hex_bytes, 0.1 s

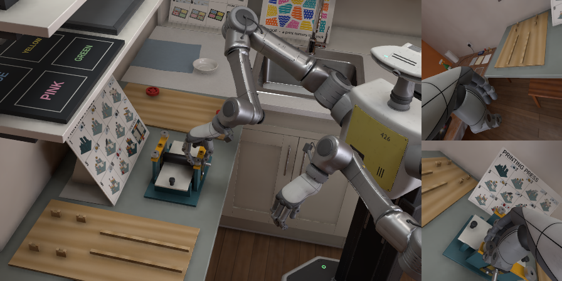R 22 1092 1346, 0 100 0, -98 0 22, 19, tips 16 33 134, 27 66 135, 8 70 136, -11 46 60. L 273 1052 1061, 0 100 1, 84 0 54, 30, tips 15 -28 134, 25 -74 135, 7 -73 135, -11 -74 131. Base. Camera 1235, 4 60 80, 100 -6 0

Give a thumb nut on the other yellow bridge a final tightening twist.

7FA8007FF800800800D018008008008008008007F881A8038008008008008047FE800800800B72800800800800800800800800800800800800800800800
